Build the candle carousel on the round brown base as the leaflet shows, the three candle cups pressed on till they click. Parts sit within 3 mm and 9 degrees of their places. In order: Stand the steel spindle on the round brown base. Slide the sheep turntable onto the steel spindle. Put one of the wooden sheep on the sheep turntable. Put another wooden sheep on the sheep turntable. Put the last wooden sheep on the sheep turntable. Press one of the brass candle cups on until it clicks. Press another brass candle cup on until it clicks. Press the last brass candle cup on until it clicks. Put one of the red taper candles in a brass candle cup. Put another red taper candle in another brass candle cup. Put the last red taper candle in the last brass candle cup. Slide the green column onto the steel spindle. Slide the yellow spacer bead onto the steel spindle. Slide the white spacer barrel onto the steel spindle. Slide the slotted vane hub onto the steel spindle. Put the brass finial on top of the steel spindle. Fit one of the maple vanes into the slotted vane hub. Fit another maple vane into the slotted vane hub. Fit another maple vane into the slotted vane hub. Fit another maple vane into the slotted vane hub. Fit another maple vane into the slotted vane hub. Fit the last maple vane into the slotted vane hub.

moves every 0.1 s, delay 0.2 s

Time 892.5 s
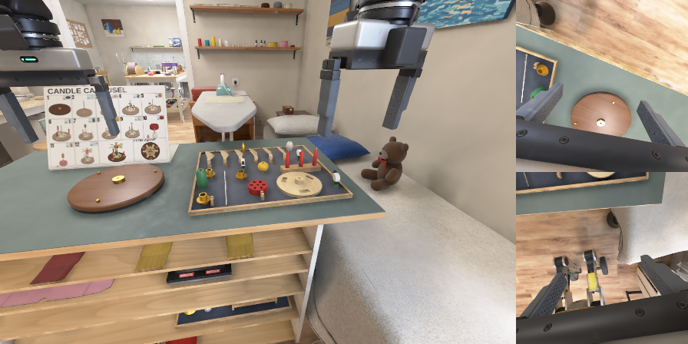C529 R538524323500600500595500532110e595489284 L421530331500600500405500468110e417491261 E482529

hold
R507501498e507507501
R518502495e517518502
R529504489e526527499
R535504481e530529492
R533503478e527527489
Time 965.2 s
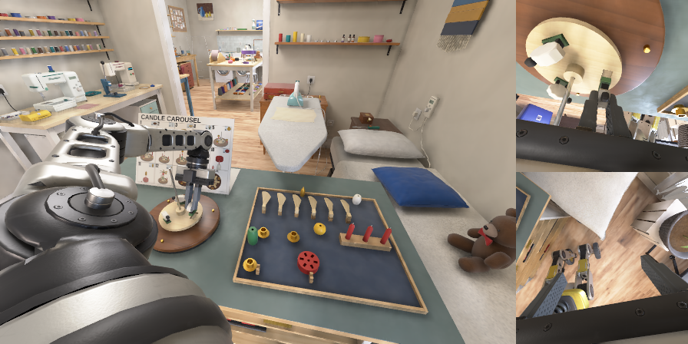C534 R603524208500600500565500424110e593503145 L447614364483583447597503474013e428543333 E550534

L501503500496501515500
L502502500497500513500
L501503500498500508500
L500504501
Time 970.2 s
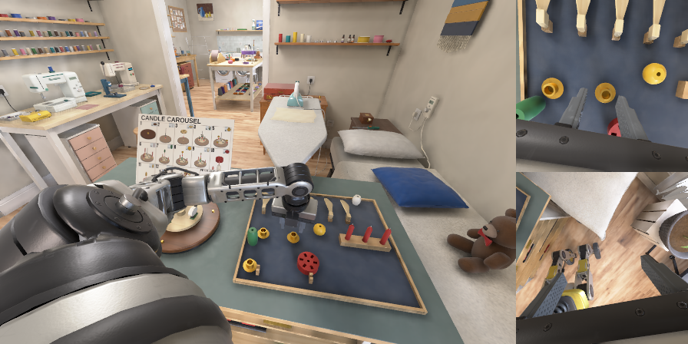C534 R603524208500600500565500424110e593503145 L527622351507597524596500473043e451573332 E550534

hold
hold
L499507501500500500490
L499513502
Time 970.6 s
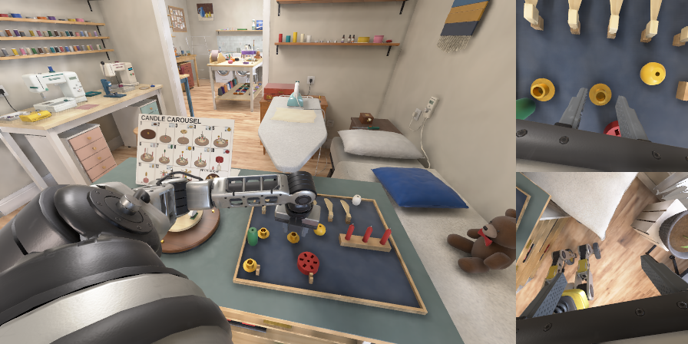C534 R603524208500600500565500424110e593503145 L527624351507597525596500473043e452574332 E550534

L499514501
L500510501
L500505500
hold
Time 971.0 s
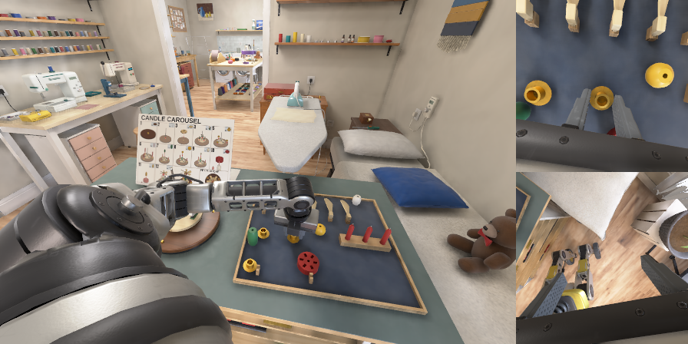C534 R603524208500600500565500424110e593503145 L527629352507597525596500473033e452575331 E550534

hold
L500500500500500500467
hold
hold
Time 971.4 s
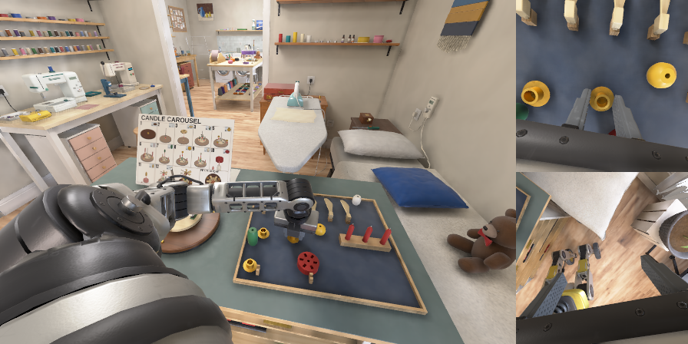C534 R603524208500600500565500424110e593503145 L527629351507597525596500473019e452575331 E550534

hold
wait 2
L497488501
L492476503
L479472506
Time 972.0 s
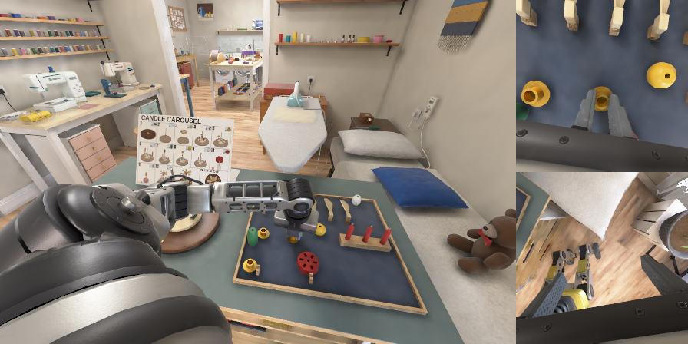C534 R603524208500600500565500424110e593503145 L527628352507597525596500473019e451574331 E550534

L467475510
L459478512
L457481512
L455484512
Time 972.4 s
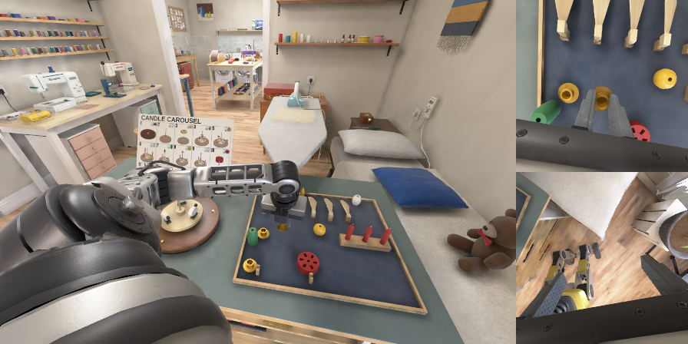C534 R603524208500600500565500424110e593503145 L514617355507596525596500473019e439564333 E550534

L454488513
L453494513
L453500513
L453506513
